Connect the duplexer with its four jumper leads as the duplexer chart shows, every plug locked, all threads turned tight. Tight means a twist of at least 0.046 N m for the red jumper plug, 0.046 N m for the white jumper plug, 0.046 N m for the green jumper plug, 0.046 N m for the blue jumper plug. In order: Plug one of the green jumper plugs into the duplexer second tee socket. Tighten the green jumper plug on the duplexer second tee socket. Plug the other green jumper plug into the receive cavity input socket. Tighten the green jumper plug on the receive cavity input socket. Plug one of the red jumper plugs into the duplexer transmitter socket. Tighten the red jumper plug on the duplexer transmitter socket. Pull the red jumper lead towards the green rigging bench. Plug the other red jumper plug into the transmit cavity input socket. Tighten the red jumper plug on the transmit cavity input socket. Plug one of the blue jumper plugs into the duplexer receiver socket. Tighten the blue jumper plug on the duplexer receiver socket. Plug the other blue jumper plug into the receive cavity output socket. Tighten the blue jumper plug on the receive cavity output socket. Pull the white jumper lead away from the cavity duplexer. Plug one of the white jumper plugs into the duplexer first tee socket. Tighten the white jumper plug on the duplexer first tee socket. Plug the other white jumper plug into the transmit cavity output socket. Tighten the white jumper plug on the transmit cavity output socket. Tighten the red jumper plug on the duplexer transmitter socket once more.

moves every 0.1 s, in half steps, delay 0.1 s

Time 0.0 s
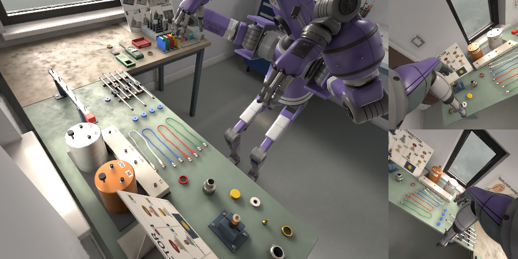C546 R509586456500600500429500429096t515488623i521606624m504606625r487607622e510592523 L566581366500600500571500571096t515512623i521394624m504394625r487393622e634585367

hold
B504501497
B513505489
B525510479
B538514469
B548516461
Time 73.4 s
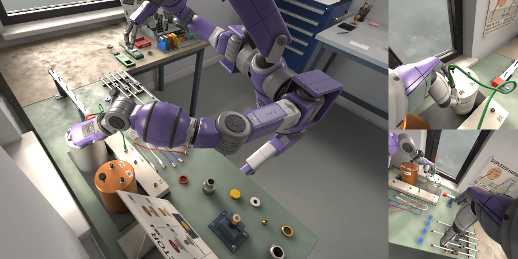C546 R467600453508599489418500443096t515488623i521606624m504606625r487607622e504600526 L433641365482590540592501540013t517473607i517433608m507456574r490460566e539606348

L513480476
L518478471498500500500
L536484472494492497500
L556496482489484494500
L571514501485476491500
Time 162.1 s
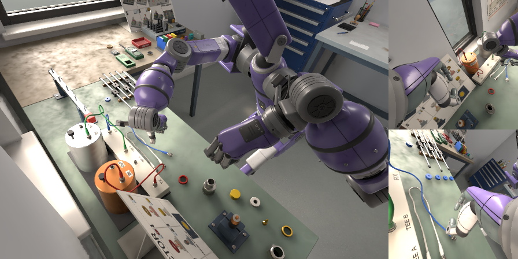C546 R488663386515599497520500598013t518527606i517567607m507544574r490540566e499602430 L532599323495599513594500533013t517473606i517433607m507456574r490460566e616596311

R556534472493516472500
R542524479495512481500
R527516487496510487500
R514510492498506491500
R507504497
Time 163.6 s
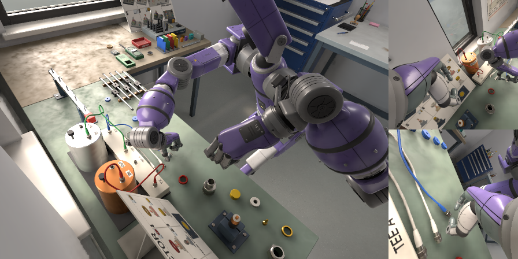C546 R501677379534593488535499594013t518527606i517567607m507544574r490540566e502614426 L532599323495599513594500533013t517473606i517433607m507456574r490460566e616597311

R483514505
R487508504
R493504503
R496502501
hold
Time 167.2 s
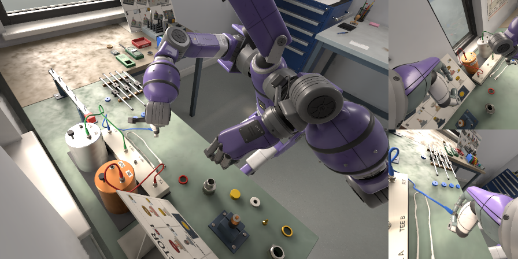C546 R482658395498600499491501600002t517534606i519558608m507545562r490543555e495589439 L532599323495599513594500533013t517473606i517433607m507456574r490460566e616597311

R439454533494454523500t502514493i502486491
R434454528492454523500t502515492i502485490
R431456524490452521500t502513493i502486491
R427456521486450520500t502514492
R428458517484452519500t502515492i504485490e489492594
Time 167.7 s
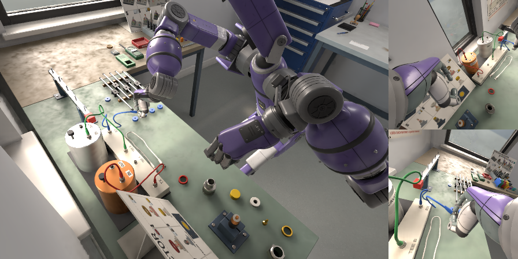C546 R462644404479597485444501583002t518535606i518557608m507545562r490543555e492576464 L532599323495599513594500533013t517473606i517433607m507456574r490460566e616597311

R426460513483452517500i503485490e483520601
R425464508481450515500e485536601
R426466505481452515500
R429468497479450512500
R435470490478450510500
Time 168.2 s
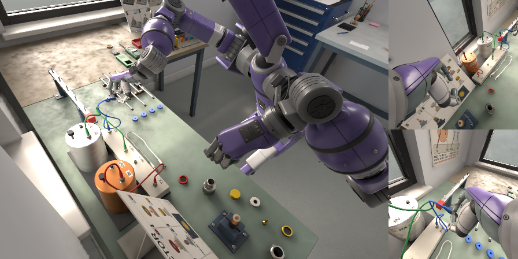C546 R444634406477590462415501552001t518535606i520558608m507545562r490543555e489580484 L532599323495599513594500533013t517473606i517433607m507456574r490460566e616597311

R438476482479450506500
R444480473479450504500
R450486462479450502500
R455490449480448500500
R460496440482450499500
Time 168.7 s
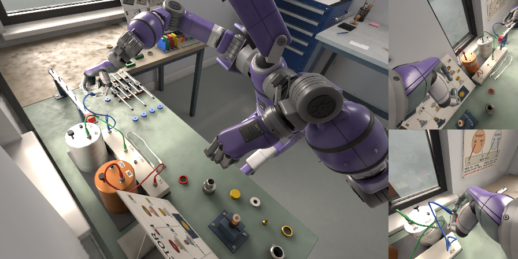C546 R429628399497580440400501506001t518535606i520557608m507545562r490543555e489588494 L532599323495599513594500533013t517473606i517433607m507456574r490460566e616597311

R463502434482454499500
R471514438482460497500
R483530448487472495500
R494534464492486497500
R502528478496494499500t501511495i501488492
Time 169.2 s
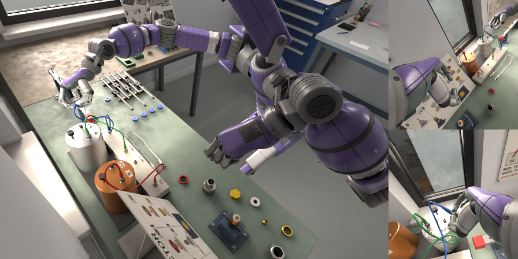C546 R421631382525570434406501465001t518535606i520557608m507545562r490543555e484603476 L532599323495599513594500533013t517473606i517433607m507456574r490460566e616597311

R504518489t501506498i501492495
Rt501505498i499493495
R500504498
hold
hold
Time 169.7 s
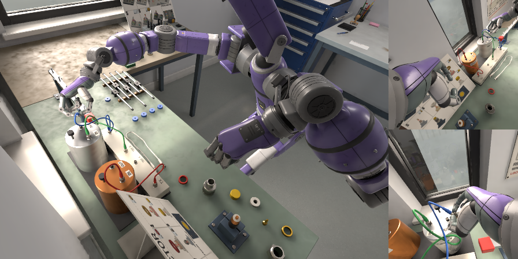C546 R422634380526570433407500464002t518534606i519557607m507545562r490543555e484605475 L532599323495599513594500533013t517473606i517433607m507456574r490460566e616597311

hold
hold
hold
hold
R507500485491500496500
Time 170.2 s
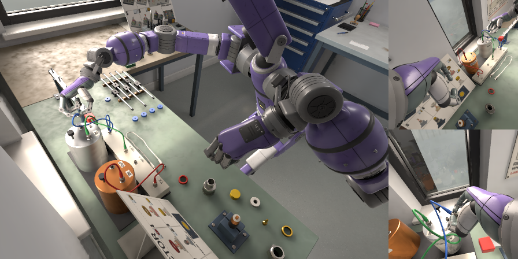C546 R422634380526569433407500464002t519534606i519557607m507545562r490543555e484605475 L532599323495599513594500533013t517473606i517433607m507456574r490460566e616597311

R514502470481500492500
R517510464479500492500
R514512466481502492500
R510512477487502495500
R506512491494500499500
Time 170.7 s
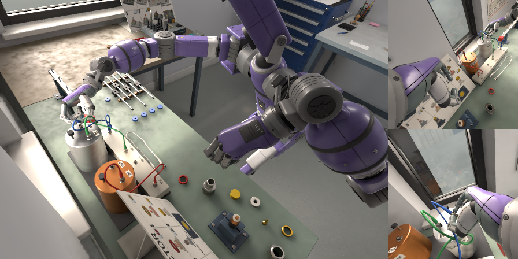C546 R425636372530556423407500464002t519534606i519557607m507545562r490543555e484611473 L532599323495599513594500533013t517473606i517433607m507456574r490460566e616597311

R500510500
R500510502
R499508504
R497504508
R496504509t500508496
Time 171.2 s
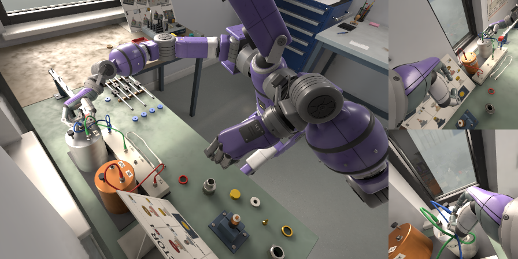C546 R425637372530556422407500464002t519534606i519557607m507545562r490543555e485612473 L532599323495599513594500533013t517473606i517433607m507456574r490460566e616597311

R494504511t500509495i502492495
R494504513t500511494i502490494
R494506513t500514493i502487494
R496506509t500516492i502486492
R497506508t500517491i502484491
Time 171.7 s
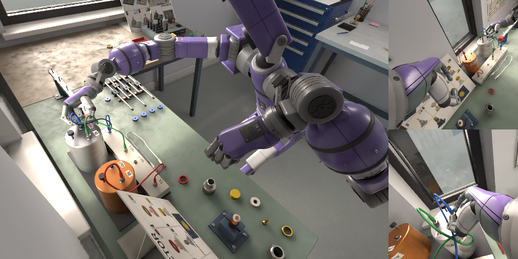C546 R424637374530556422407500464002t519534606i519557608m507545562r490543555e485613474 L532599323495599513594500533013t517473606i517433607m507456574r490460566e616597311

Rt500518490
hold
hold
Ri502483489
Rt500516491i502485491
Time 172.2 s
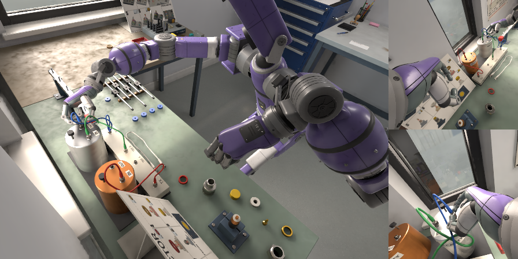C546 R424637375530556422407500464002t519534607i520557608m507545562r490543555e485613475 L532599323495599513594500533013t517473606i517433607m507456574r490460566e616597311

R500508502t499513493i501487493
R500510502502500498500t499511494i501489494
R500512502t499510495i501490495
R500512500t500508496i500491495
R500516500i502492496
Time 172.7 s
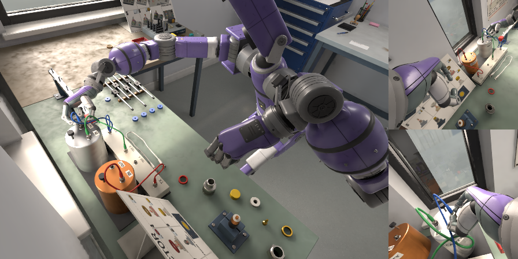C546 R424638375530556422407500464002t519534606i518558609m507545562r490543555e485613475 L532599323495599513594500533013t517473606i517433607m507456574r490460566e616597311

R500518500t500507497
Rt499507497i501493496
R500516500i500493497
Ri500494497
Rt499506498
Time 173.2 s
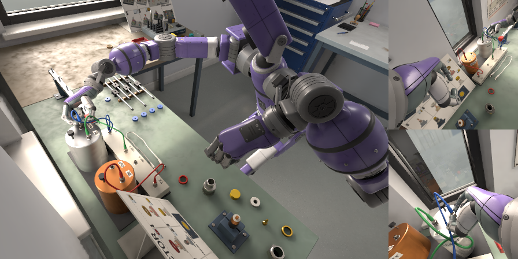C546 R424638375530556422407500464003t519534606i518558608m507545562r490543555e485613475 L533599323495599513594500533013t517473606i517433607m507456574r490460566e616597311

hold
hold
R498502500500500500500
hold
hold
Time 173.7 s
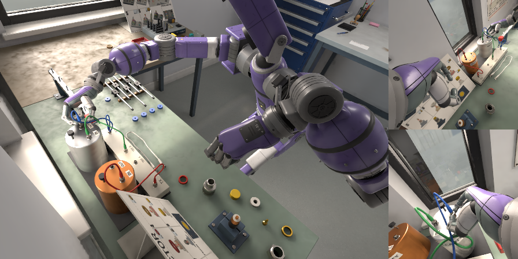C546 R424638375530555422407500464003t519534606i518558609m507545562r490543555e485613475 L532599323495599513594500533013t517473606i517433607m507456574r490460566e616597311

hold
R500500500
hold
hold
hold
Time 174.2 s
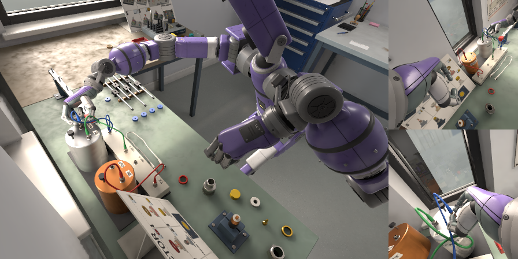C546 R424638375530556422407500464003t519534606i518558609m507545562r490543555e485613475 L532599323495599513594500533013t517473606i517433607m507456574r490460566e616597311

hold
R500506500t499505498i501495497m500500501r500500501
R500512498t499501499i500500498m500499505r500498505
R502514498502500498500t499497501i500505499m500499506r500497509
Rt499495501i499507500m500498508r500499507
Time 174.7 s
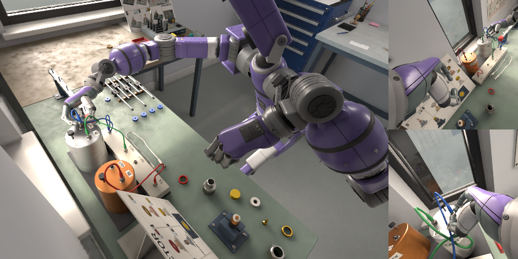C546 R424639375530556423407500465003t518533606i518559607m507544567r490541560e485614475 L532599323495599513594500533013t517473606i517433607m507456574r490460566e616597311

R500506498t499494501i499507500m499499507r500499506
Ri499504500m499500506
Rt500499499i500501500
Rt500501499
hold
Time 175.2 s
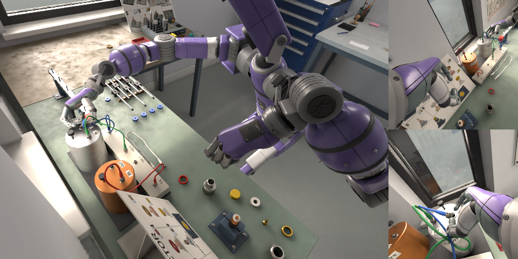C546 R424640375530556423407501464011t518528606i518566608m506543574r490540566e485614475 L532599323495599513594500533013t517473606i517433607m507456574r490460566e616597311

R500498500
R503496494521500508500
R506496487557500523500
R506492489560500525500
R500490498534502516500
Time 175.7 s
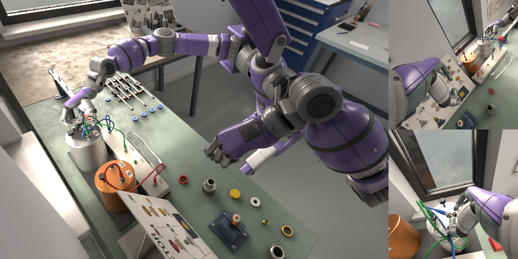C546 R425640374522579443407500464011t518529606i518566608m506543574r490540566e485602468 L532599323495599513594500533013t517473606i517433607m507456574r490460566e616597311

hold
hold
hold
hold
Rt500505500i500495500
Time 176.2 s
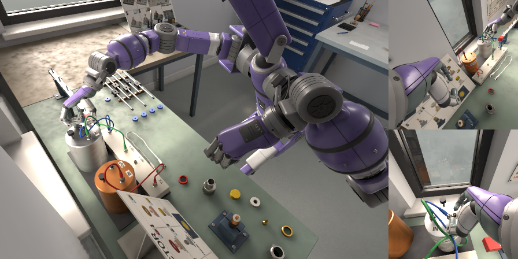C546 R425639374520582446406500465011t518529606i518566608m506543574r490540566e485600468 L532599323495599513594500533013t517473606i517433607m507456574r490460566e616597311

R498500498
Rt500499500i501495500
Ri501495500
Rt500497500i501495500
R500502500i500495500
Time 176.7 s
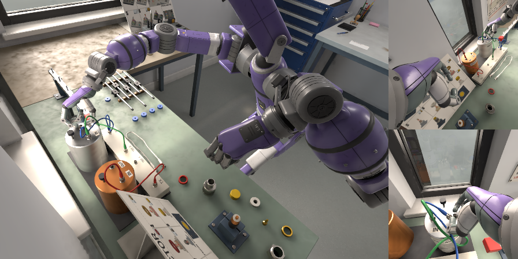C546 R424640374520582446406500465007t518529606i519558608m506543574r490540566e485600467 L532599323495599513594500533013t517473606i517433607m507456574r490460566e616597311

R502502500504500501500i500495500
R502502500508500501500t500502499i500497498
R500504500t501508497i502492495m500500498r500500498
R500506500t501514494i503486491m500500497r500500497
R502506502t502517493i504483489m500500497
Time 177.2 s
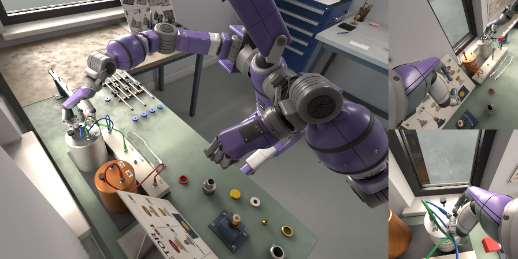C546 R424640374519584449406500465002t518533605i519557608m506543573r490540565e485600466 L532599323495599513594500533013t517473606i517433607m507456574r490460566e616597311

Rt501512495m500500497r500500497
R501506506t501510495i503486491m500500497r500500497
Rt500508497i502490495m500500497
Rt500505498i501491496m500500497r500500497
Rt500503500i501494498m500500497r500501498
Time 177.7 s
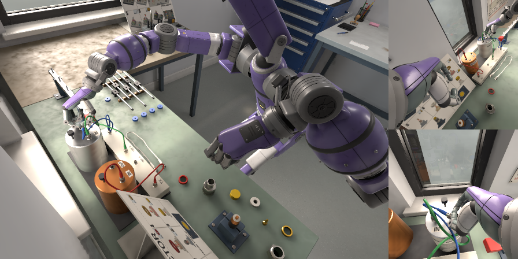C546 R425640373519584449406500465000t519540604i520550606m506543568r490540560e485600466 L532599323495599513594500533013t517473606i517433607m507456574r490460566e616597311

Rt499501500i500496499m500501498
Rt499500501m500500501r500501501
Rt500501500i500497499m500500502r500500502
Rt500502500m500500503r500500502
R497506504i500498499r500500502
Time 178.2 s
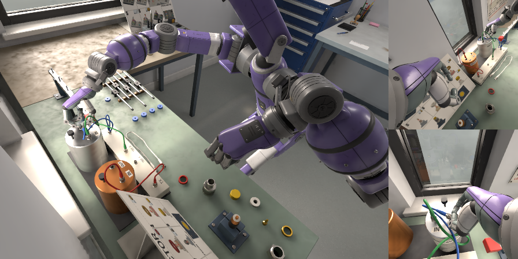C546 R425640373519584449406500465000t518539604i520550607m506543568r490541560e485600466 L532599323495599513594500533013t517473606i517433607m507456574r490460566e616597311

R499500504t500497502i499504500m500500502r500500503
R500494502504500501500t500492503i499512501m500500505r500499504
R502486498508498503500t500492501i498515501m500500505r500499504
R505484493511496506500t499491502i498513501m500499503
R510488490517492507500t500495501i499506500m500500502
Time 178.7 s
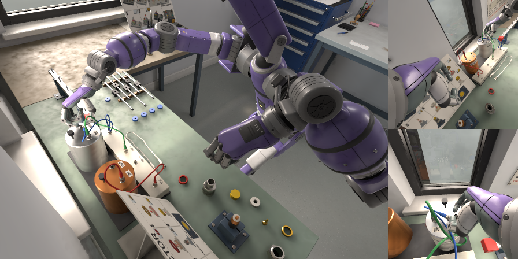C546 R425638373518587454407500463008t518531606i518564608m506543574r490540565e486597464 L532599323495599513594500533013t517473606i517433607m507456574r490460566e616597311

R512492490519490508500t500497500m500500501
R510494492515492507500
R507496495511496506500t500500499
hold
hold
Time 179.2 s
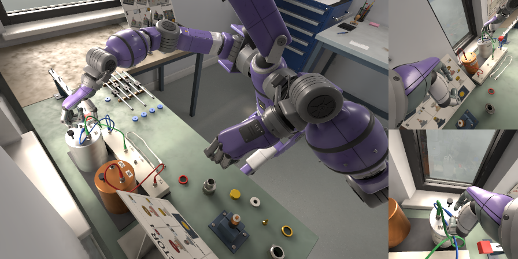C546 R428636372516593466409500458011t517528606i517566608m506543574r490540566e487594460 L532599323495599513594500533013t517473606i517433607m507456574r490460566e616597311

hold
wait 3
R500500498502500500500
hold
R500500500
hold
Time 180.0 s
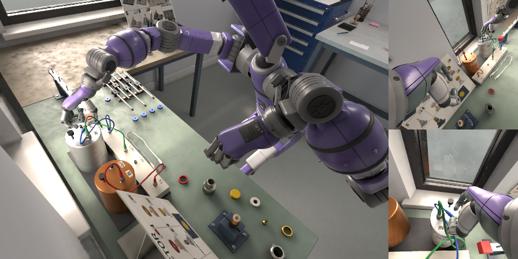C546 R428636372516593466409500458011t517528606i517566608m506543574r490540566e487594459 L532599323495599513594500533013t517473606i517433607m507456574r490460566e616597311

hold
R502506502515508507500
R502514502530516512500
R502516500530516512500
R502516502523512510500
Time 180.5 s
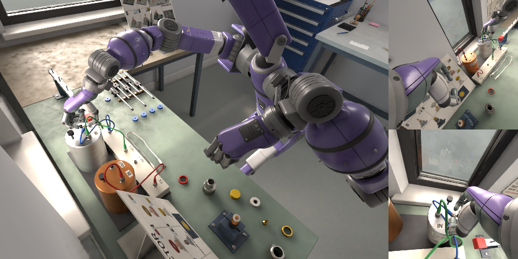C546 R427639373508598481406501466011t517528606i517566608m506543574r490540566e489591453 L532599323495599513594500533013t517473606i517433607m507456574r490460566e616597311

R500514502513506506500
R500510500
R500506500
hold
hold
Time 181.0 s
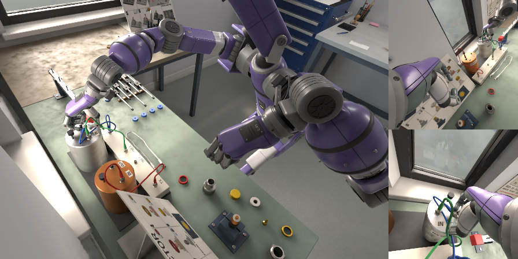C546 R427641373504599486405500469011t517528606i517566608m506543574r490540566e490590451 L532599323495599513594500533013t517473606i517433607m507456574r490460566e616597311

hold
hold
hold
R502502500t500505500i501495500
R504502503
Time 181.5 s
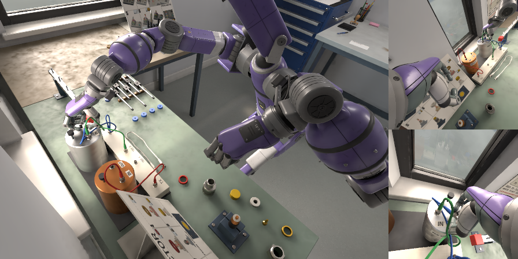C546 R427641373504599486405500469011t517529606i517566608m506543574r490540566e490590451 L532599323495599513594500533013t517473606i517433607m507456574r490460566e616597311

Ri500495500
R502500500i500495500
Ri500495500
Rt500497500i500499500
Rt501506497i502493496m500500498r500500499
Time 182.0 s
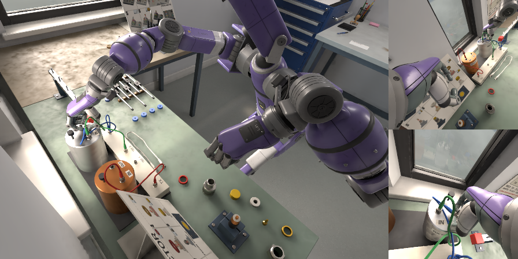C546 R428642373504599486405500469004t517532607i518559608m506543574r490540566e489590452 L532599323495599513594500533013t517473606i517433607m507456574r490460566e616597311

Rt502513493i503487492m500500497r500500497
Rt502518491i503484490m500500497
Rm500500497r500500497
Rm500500497r500500497
R500498500498500500500i501485491m500500497
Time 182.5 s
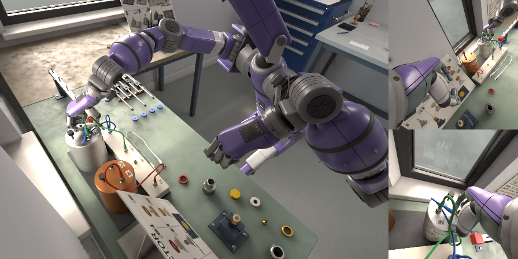C546 R428642373504599486405500469000t517535605i520557607m506543570r490540562e489590452 L532599323495599513594500533013t517473606i517433607m507456574r490460566e616597311

R500490500491500496500m500500497r500500497
R498482502481500492500t502516491m500500497r500501497
R494480509468500488500
R489480514458498486500t503516491i502484491m500500497r500501498
R484486519454498483500
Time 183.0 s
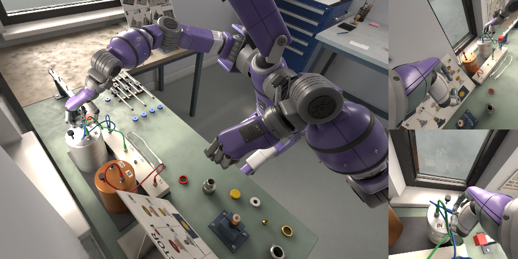C546 R427638374511594468405500469000t516535605i520557607m506543566r490541558e488591458 L532599323495599513594500533013t517473606i517433607m507456574r490460566e616597311

R481492523452498483500m500501498r500501498e486538565
R479494527452498483500e491544561
R481496523456500484500
R484498519468500488500m500501499r500501500
R489500514477500492500
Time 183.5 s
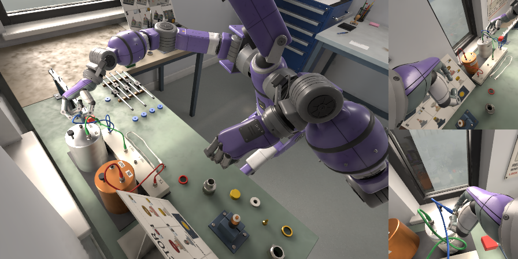C546 R423634379524569432406500467001t517535606i518557608m506545564r490542556e484604476 L532599323495599513594500533013t517473606i517433607m507456574r490460566e616597311

R495498507487500495500
hold
R500502500498500500500
hold
R500500500
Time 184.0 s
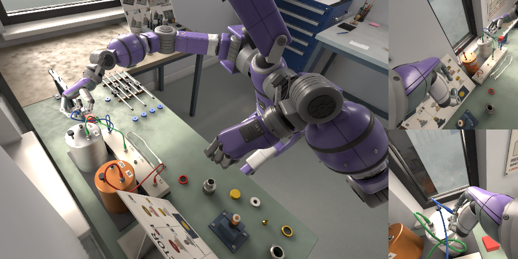C546 R422634380525564427406500467001t517535606i518557608m506545563r490543556e484606478 L532599323495599513594500533013t517473606i517433607m507456574r490460566e616597311

hold
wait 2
R504500489498500500500
R508502477494500497500
R512504470492500497500
R512504468492500499500
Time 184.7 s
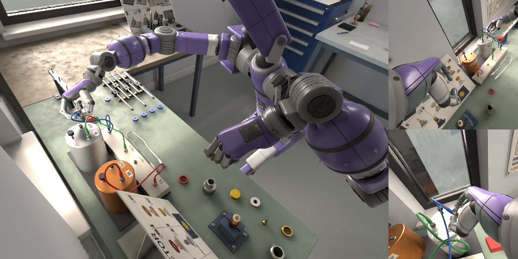C546 R423634376526562426406500467001t517535606i518557608m506545563r490543556e484607475 L532599323495599513594500533013t517473606i517433607m507456574r490460566e616597311

R511508474
R508512481496500497500
R504512489
R501510496
R500510500
